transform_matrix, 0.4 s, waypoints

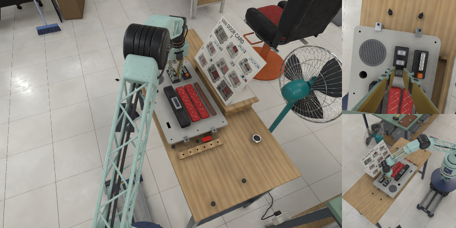R 828 -543 89, 0 0 -100, 0 -100 0, 29. Base. Camera -38 -177 1036, 53 -21 -82, -36 -93 0
matrix: 1.000 -0.003 -0.002 0.828 -0.003 -1.000 -0.004 -0.543 -0.002 0.004 -1.000 0.089; gripper: 0.029
base: 0.000 0.000 0.000

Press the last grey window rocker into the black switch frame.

matrix: 1.000 -0.004 -0.002 0.828 -0.004 -1.000 0.003 -0.544 -0.002 -0.003 -1.000 0.089; gripper: 0.043
base: 0.001 0.000 0.000
